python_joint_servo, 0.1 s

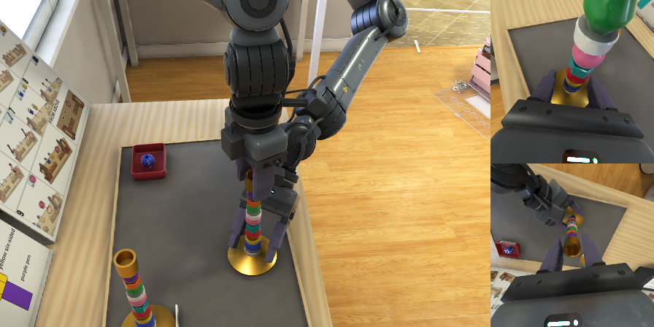R joints 115 10 -128 87 -57 25 -108, 537 -81 210, 0 0 -100, 100 8 0, 39. L joints 39 22 -72 87 -15 -27 -128, 540 -84 36, 51 -62 -60, -77 -64 0, 61. Torso joints 529. Base. Camera 973 -292 738, -64 29 -71, 41 91 0
right.servo_j([1.999, 0.179, -2.242, 1.527, -0.996, 0.442, -1.891])
right.gripper.move(0.039)
left.servo_j([0.679, 0.384, -1.264, 1.510, -0.270, -0.463, -2.240])
left.gripper.move(0.061)
torso.move(0.529)
base.move(0.000, 0.000, 0.000)

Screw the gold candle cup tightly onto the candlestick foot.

right.servo_j([2.012, 0.164, -2.267, 1.528, -0.972, 0.463, -2.340])
left.servo_j([0.676, 0.382, -1.270, 1.501, -0.279, -0.472, -2.239])
left.gripper.move(0.060)
